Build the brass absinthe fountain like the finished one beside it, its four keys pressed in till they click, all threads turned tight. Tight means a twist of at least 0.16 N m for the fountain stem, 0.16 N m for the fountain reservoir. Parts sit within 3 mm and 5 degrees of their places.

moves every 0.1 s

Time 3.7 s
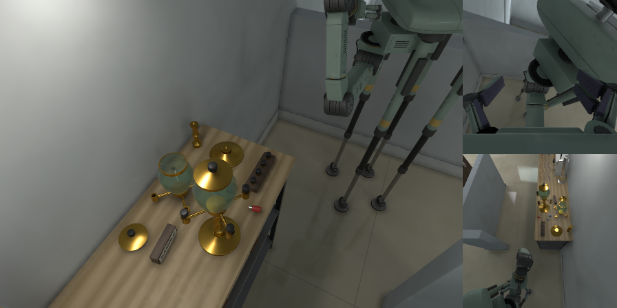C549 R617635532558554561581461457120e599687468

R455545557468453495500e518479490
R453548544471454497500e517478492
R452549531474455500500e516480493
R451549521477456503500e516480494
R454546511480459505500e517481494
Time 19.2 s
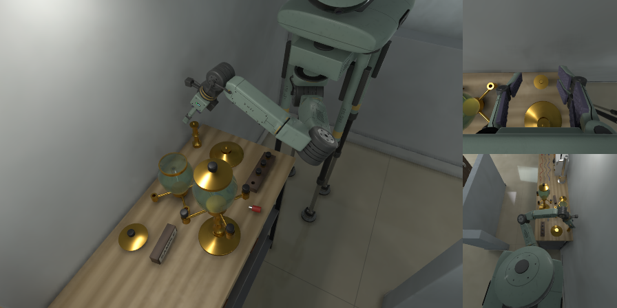C549 R458687455452584526548500587066e560671397

R500506503
hold
hold
hold
hold
R500508498
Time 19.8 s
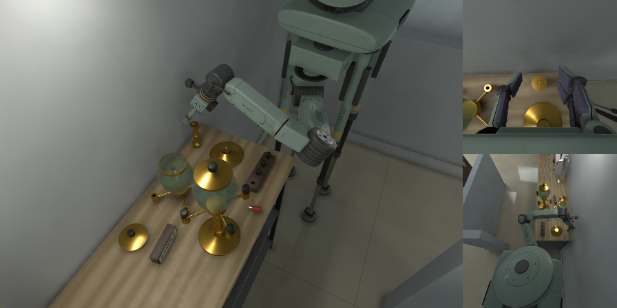C549 R458689456453584527549500587066e560671397

R501517497501500501500
R501524498
R501526500500500500463e503518497
R500521500e501514498
R500513500
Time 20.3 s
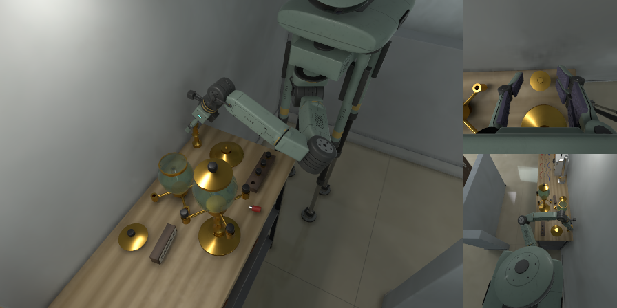C549 R459701455452584527549500587058e562679396

R500505500
R500502500
hold
hold
hold
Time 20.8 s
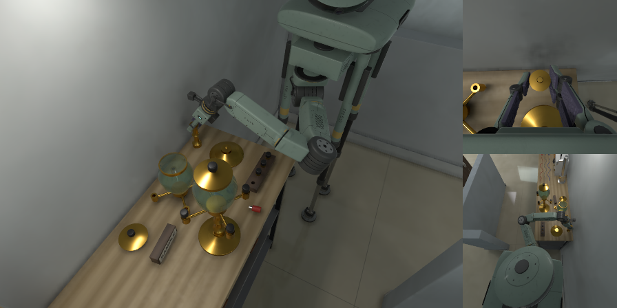C549 R459702455452584527549500587035e562679396

R500491499
R501482498500499500493
R502477495500494500504
R504478491500487500500
R507481484500478501500
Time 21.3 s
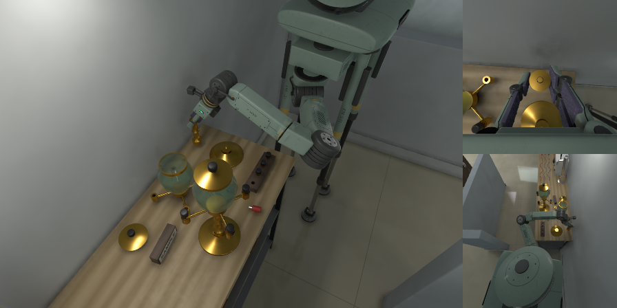C549 R460693452450584520537500593034e563673397

R509482478500471501500
R511484475500467500500
R512486474500465500500
R512488474500465500500e512469511
R512490474500464500500e500481507
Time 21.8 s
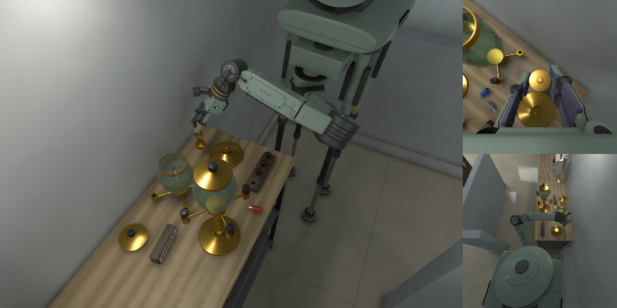C549 R466686438447584486474500597034e574656401

R512491473500463500500e491491503
R512492474500464500500e488492503
R513494473500464500500e489486506
R513496474500464500500e485491504
R513498474500463500500e483491505
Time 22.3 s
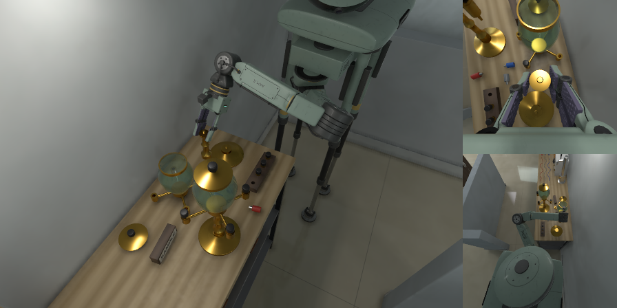C549 R473683423468584456419500558034e568651403

R512501476500466500500e487487507
R510502479499471500500
R508504485500477500500
R506506490500485500500
R504506495500492500500
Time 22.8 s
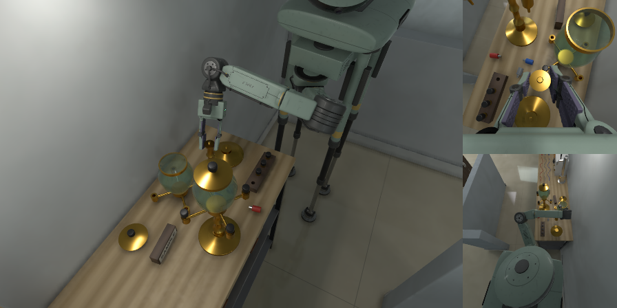C549 R477686414490584446402500519034e563646406

R501503499500497500500
R500500500500499500500
hold
hold
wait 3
R503498508499501500500
